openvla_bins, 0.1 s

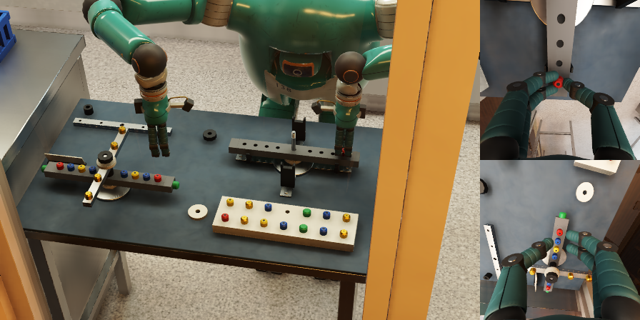R -179 -32 1779, 4 75 66, 3 66 -75, 19, tips 0 -19 146, 12 17 147, -12 17 147. L 253 -28 1883, 3 75 66, 21 -65 73, 5, tips 0 12 144, 12 -10 145, -12 -10 145. Base. Camera 1303, -4 -75 -66

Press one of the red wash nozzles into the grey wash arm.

128 128 128 128 128 128 39 128 128 128 128 128 128 128 128 128 128 130 129 128 128 128 0 128 128 128 128 128 128 128 128 128 128 128 128
